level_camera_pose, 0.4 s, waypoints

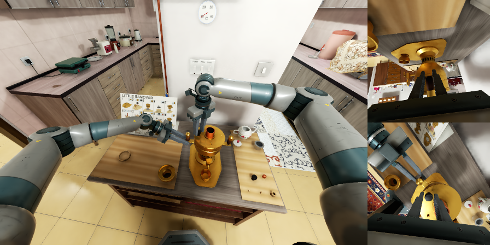R 79 479 446, -1 100 0, 81 1 59, 33. L 18 570 454, 86 51 -8, 10 0 100, 24. Camera 1522, 0 68 73, 100 0 0
R520620361499600500581501559033 L504642364586551492510500600024

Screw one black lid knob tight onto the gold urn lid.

R520620361499600500555500583033 L504642364586551491510500600001
